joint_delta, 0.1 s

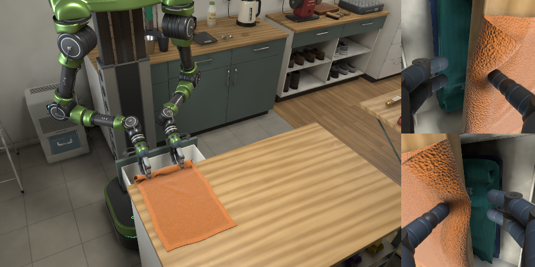R joints -51 -30 119 -65 -54 -105, 371 -77 811, 49 -1 -87, -87 0 -49, 43, tips 0 -30 145, 12 30 147, -12 29 147. L joints -47 -30 119 -61 -50 -109, 376 83 811, 47 0 -88, 88 -1 47, 46, tips 0 32 145, 12 -31 147, -12 -31 147. Torso joints 617. Base. Camera 1425 -376 1901, -69 37 -62, 46 89 2

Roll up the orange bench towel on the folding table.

R462492464384488614497t500502500i500500500m500500500 L465491465373498624494t500497500i500503500m500503500 B500500500
